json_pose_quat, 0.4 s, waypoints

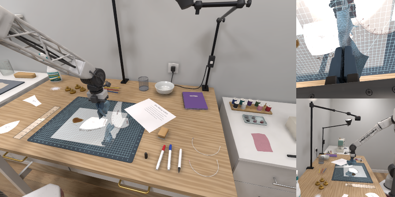R 493 316 122, 0 -1 -100, 73 -68 1, 2. Camera 384 -425 624, 41 73 -55, 86 -51 -3
{"arm": {"position": [0.493, 0.316, 0.122], "rotation": [0.003, 0.917, 0.398, 0.001], "gripper": 0.002}}

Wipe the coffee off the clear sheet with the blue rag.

{"arm": {"position": [0.411, 0.378, 0.121], "rotation": [0.000, 0.917, 0.398, 0.000], "gripper": 0.004}}
